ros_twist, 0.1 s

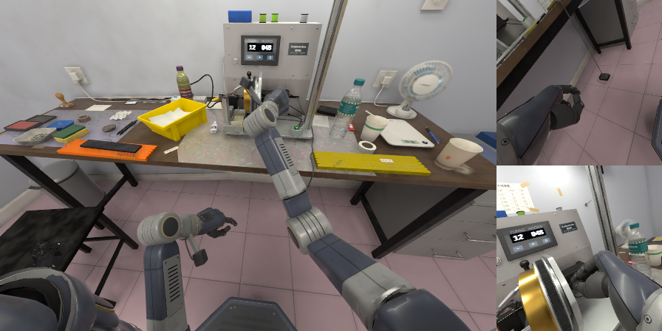R 745 -7 915, 86 28 -42, 45 -80 40, 0, tips 15 42 125, 24 48 125, 7 48 126, -10 42 57, -22 41 52. L 358 132 602, 4 -3 -100, -78 62 -5, 0, tips 33 -78 94, 29 -109 122, 5 -41 64, -9 -38 59, -22 -38 54. Base. Head 6 43. Camera 115 8 1159, 73 7 -68, 10 -100 0

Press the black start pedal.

right_twist: {linear: {x: 0.000, y: 0.000, z: 0.000}, angular: {x: 0.00, y: 0.00, z: 0.00}}
right_gripper: {position: 0.000}
right_thumb: {thumb_x: 0.000, thumb_y: 0.000, thumb_z: 0.000}
right_index: {index_x: 0.000, index_y: 0.000, index_z: 0.000}
right_middle: {middle_x: 0.000, middle_y: 0.000, middle_z: 0.000}
right_ring: {ring_x: 0.000, ring_y: 0.000, ring_z: 0.000}
right_little: {little_x: 0.000, little_y: 0.000, little_z: 0.000}
left_twist: {linear: {x: -0.001, y: 0.001, z: -0.101}, angular: {x: 0.00, y: 0.00, z: 0.00}}
left_gripper: {position: 0.000}
left_thumb: {thumb_x: 0.000, thumb_y: 0.000, thumb_z: 0.000}
left_index: {index_x: 0.000, index_y: 0.000, index_z: 0.000}
left_middle: {middle_x: 0.000, middle_y: 0.000, middle_z: 0.000}
left_ring: {ring_x: 0.000, ring_y: 0.000, ring_z: 0.000}
left_little: {little_x: 0.000, little_y: 0.000, little_z: 0.000}
cmd_vel: {linear: {x: 0.000, y: 0.000}, angular: {z: 0.00}}
head: {pan: 0.00, tilt: 0.00}
